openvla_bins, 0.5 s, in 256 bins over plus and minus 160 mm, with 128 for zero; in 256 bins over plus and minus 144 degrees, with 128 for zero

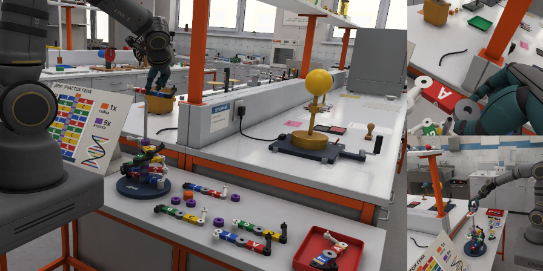R -152 -136 1048, -43 79 45, 52 -19 83, 17, tips 13 18 104, 13 58 106, 5 37 55. Base. Camera 487, 7 -96 -27

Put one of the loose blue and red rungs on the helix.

114 139 133 128 124 127 6 128 128 128 128 128 128 128 128 128 128 128 128
